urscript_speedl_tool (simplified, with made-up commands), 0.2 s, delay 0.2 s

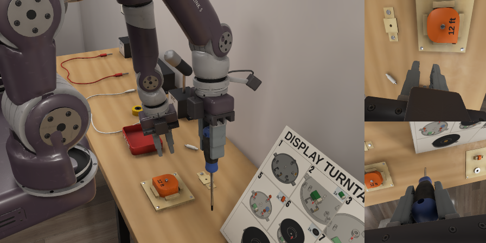R 68 474 676, 6 99 -12, 43 -14 -89, 33. L -37 636 899, 17 99 3, -96 17 -21, 22. Base. Camera 1589, 1 52 85, 100 -1 0

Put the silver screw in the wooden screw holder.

right: speedl(in_tool([0.026, 0.113, 0.015, -0.06, 0.00, 0.24]), a=5)
right: rq_move(251)
left: speedl(in_tool([0.106, -0.008, 0.020, -0.27, 0.02, 0.45]), a=5)
left: rq_move(196)
set_base([0.000, 0.000, 0.00])
